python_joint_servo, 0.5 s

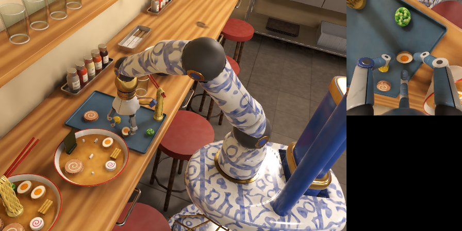R joints -28 34 -55 114 36 50 -114, 459 -108 927, 0 -1 -100, 38 93 0, 47, tips 0 -31 146, 27 16 147, -27 16 147. Torso joints 533. Base. Camera 324 642 1721, -3 -72 -69, -99 -7 11
arm.servo_j([-0.496, 0.596, -0.956, 1.990, 0.630, 0.880, -1.984])
arm.gripper.move(0.047)
arm.move_thumb(0.000, -0.031, 0.146)
arm.move_index(0.027, 0.016, 0.147)
arm.move_middle(-0.027, 0.016, 0.147)
torso.move(0.533)
base.move(0.000, 0.000, 0.000)

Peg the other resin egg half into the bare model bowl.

arm.servo_j([-0.468, 0.621, -0.917, 2.002, 0.662, 0.841, -2.005])
arm.move_index(0.028, 0.016, 0.146)
arm.move_middle(-0.028, 0.017, 0.146)
